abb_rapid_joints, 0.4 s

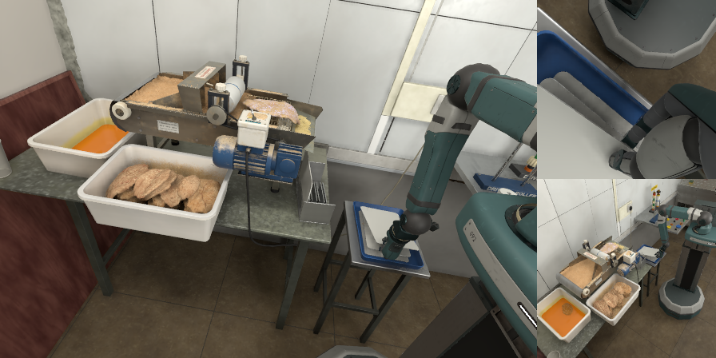R joints 92 85 112 -36 -171, 27 -387 732, -12 -83 -55, 14 53 -84, 0, tips 16 45 123, 16 56 125, 6 45 63. Torso joints 815. Base. Camera 517 288 1465, -7 -80 -60, -99 -1 12
MoveAbsJ [91.9,84.6,111.5,-36.1,-171.0], vmax, fine, tool0;
g_MoveTo 0.0;
Set_thumb [15.8,44.6,122.8];
Set_index [16.1,55.7,125.1];
Set_middle [6.4,45.3,62.6];
Set_torso [815.2];
Set_base [0.0,0.0,0.0];

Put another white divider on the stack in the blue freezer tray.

MoveAbsJ [91.4,83.9,111.0,-33.1,-170.9], vmax, fine, tool0;
Set_thumb [18.9,62.3,114.7];
Set_index [20.0,35.3,115.1];
Set_middle [6.3,45.3,62.5];
Set_base [0.1,0.0,0.0];
